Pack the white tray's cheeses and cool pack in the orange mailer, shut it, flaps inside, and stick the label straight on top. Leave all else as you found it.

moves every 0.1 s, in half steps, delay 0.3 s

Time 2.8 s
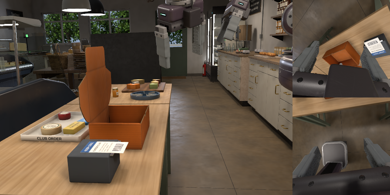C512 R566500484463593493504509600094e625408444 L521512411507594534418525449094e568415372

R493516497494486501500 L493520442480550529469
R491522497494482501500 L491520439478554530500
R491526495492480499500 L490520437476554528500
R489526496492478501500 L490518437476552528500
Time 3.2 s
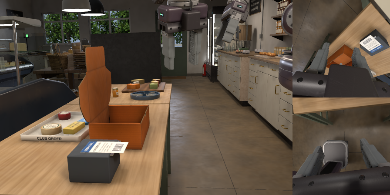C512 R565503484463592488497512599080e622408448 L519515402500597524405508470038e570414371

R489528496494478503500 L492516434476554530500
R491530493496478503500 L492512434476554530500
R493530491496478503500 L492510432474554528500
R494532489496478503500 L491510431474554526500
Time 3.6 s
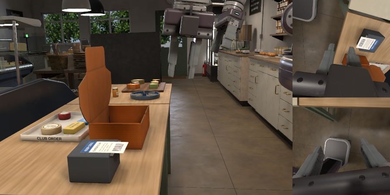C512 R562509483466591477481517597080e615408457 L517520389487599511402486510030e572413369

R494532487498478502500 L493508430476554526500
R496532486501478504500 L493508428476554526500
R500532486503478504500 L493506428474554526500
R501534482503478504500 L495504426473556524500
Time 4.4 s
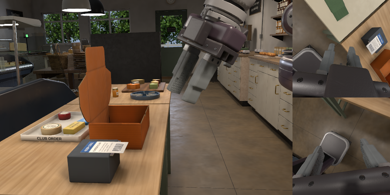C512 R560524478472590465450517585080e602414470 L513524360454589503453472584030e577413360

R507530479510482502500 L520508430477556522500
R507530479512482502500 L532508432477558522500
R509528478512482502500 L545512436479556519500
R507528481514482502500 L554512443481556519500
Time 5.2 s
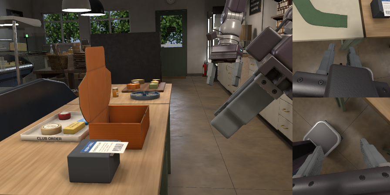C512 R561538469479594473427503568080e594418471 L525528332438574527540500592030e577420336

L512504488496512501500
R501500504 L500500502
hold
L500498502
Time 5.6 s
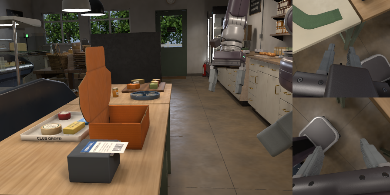C512 R562542466480595477424500565080e592422469 L535531324441570541566512574030e581424322

hold
L502498500
R502498500
hold
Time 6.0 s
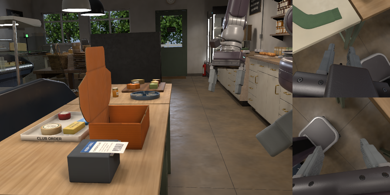C512 R562542466480595477424500565080e592422469 L535531324442571540566512574030e581424322

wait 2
B502497501
B505491503
B508484506
B512478509
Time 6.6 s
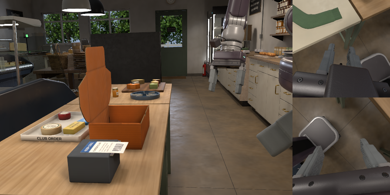C512 R562542466480595477424500565080e592421469 L535531324442571540566512574030e581424322

R499500506 B516471511
B519465513
B521460515
B524456517
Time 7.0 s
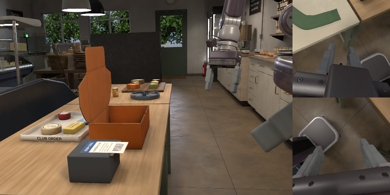C512 R559542471480595476423500564080e589422475 L535531328442571539565512575030e580424328

B527452518
B529448519
B531444521
B533440523
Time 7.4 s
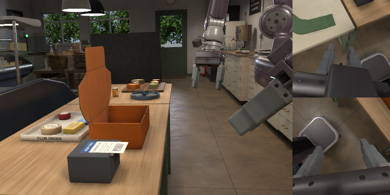C512 R550542486481595475420500560080e580421491 L532531343440571537562512578030e577424345

B534440523
B535437524
B535437524
B535437524
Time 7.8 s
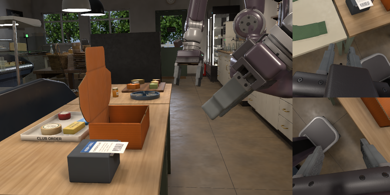C512 R535542507483595474417500555080e565421514 L526531363438571533557512582030e572424367

B534439523
B534440523
B533441523
B532443522
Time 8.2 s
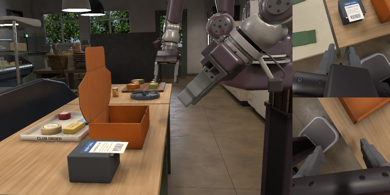C512 R517542530485595473413500549080e546421538 L518530386435571528551512585030e563424393

B529447520
B528449519
B525455517
B522460515
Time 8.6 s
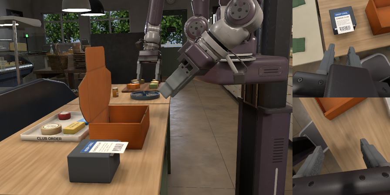C512 R498542550487595472410500543080e527421560 L510530406434571524545512589030e554424416

B519465513
B516470511
B513476509
B509483507
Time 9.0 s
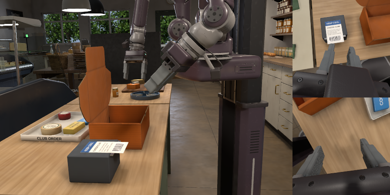C512 R483542565488595471408500538080e511421576 L502530422433571520540512591030e546424434

B506489504
hold
hold
hold
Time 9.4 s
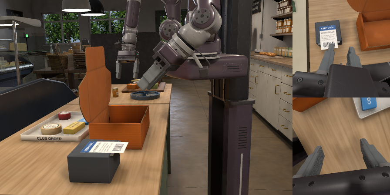C512 R474542573489595471407500536080e502421585 L497530430432571518537512592030e541424443

R480510489
R456524478
R437534469
R428536464500500500500
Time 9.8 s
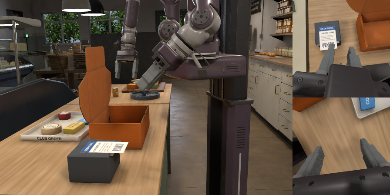C512 R474542573489595471407500535080e502421585 L497531430432571518537512592030e541424444

R425538461
R425538457500498502500
R426538455
R428536454
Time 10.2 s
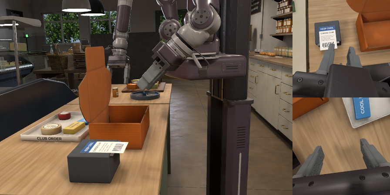C512 R462549566490595471406501535080e490428582 L497531430432571518537512592030e541424444

R433536447
R436536441499500504500
R439534434
R448530437
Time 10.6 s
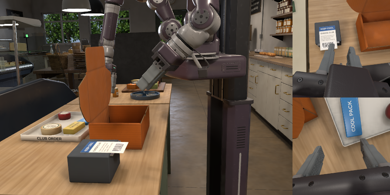C512 R446557556491595471406501534080e476438575 L497531430432571518537512592030e541424444

R468518460
R488504486
hold
hold
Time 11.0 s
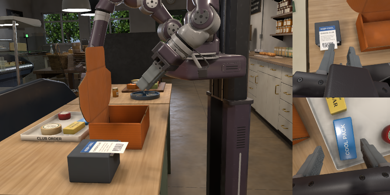C512 R434565543490595471406500534080e468447566 L497531430432571518537512592030e541424444

hold
R500498502
R501498504
R501498504
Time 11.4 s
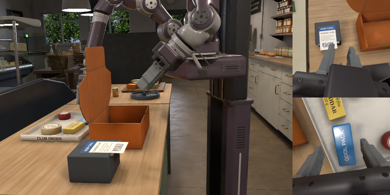C512 R432566541489595471406500534080e467448565 L497531430432571518537512592030e541424444

R501498504
hold
hold
hold
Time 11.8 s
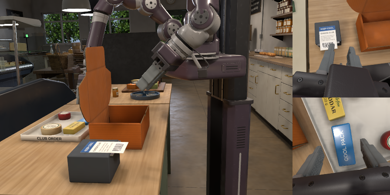C512 R432566541489595471406500534080e467448565 L497531430432571518537512592030e541424444

R499530496
R497560490
R497564490
R497552494
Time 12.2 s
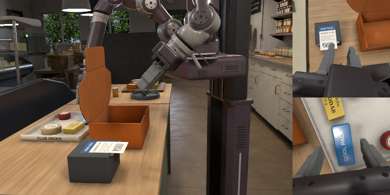C512 R432566541489595471406499534080e467448565 L497531430432571518537512592030e541424444

R499544496
R502536498
R502520500
hold
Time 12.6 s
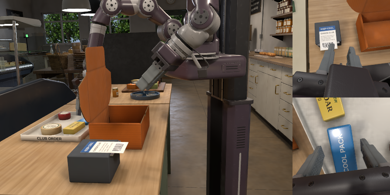C512 R431580539489595471406500534080e463460563 L497531430432571518537512592030e541424444

R500500502
hold
R500498502500500500473
hold
R502498502
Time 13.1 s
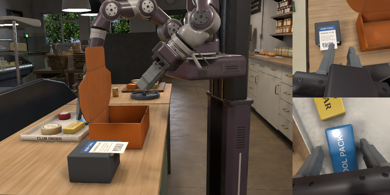C512 R431584538489595471406500534080e462465562 L497531430432571518537512592030e541424444

hold
hold
hold
hold
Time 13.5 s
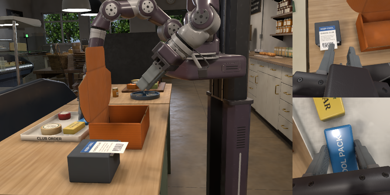C512 R431584539489595471406500534056e462465562 L497531430432571518537512592030e541424444

hold
R502500502
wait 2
R507474507
R515448518
R530436538
R549438557
R565442565
